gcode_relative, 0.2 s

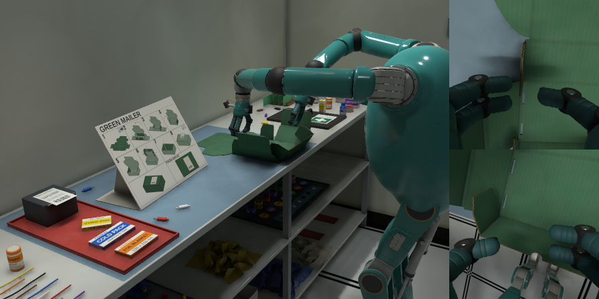R 450 22 127, 23 36 -91, 31 -91 -28, 48, tips 0 -33 130, 12 32 130, -12 32 131. L 619 125 90, 8 -1 -100, 1 -100 1, 24, tips 0 22 129, 12 -19 130, -12 -19 131. Base. Camera -391 1674 709, 54 -77 -34, -82 -56 -4

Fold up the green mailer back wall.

T1 G91 G1 X-16.4 Y24.9 Z-24.5 A1.8 B-9.6 C18.4 S48.2
T2 G91 G1 X1.9 Y0.4 Z-6.1 A-0.1 B0.2 C-0.1 S18.6
T2 M100 (thumb) 0.0 -2.3 -0.9
T2 M100 (index) 0.0 1.1 -1.0
T2 M100 (middle) 0.0 1.6 -1.0
